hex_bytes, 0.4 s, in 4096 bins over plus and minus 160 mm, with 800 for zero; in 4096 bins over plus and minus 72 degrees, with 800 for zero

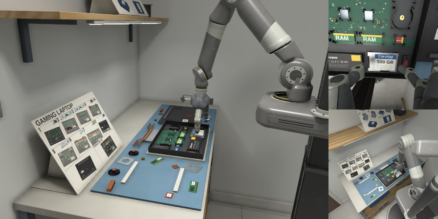R 192 518 1294, -1 100 0, 24 0 97, 81, tips 0 -53 176, 30 125 157, 0 51 178, -30 119 162. Base. Camera 593, 1 32 95, 100 -2 0

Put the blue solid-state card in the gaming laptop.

8057FF7F28008008007648008008008008008008008008008007EC810800800800
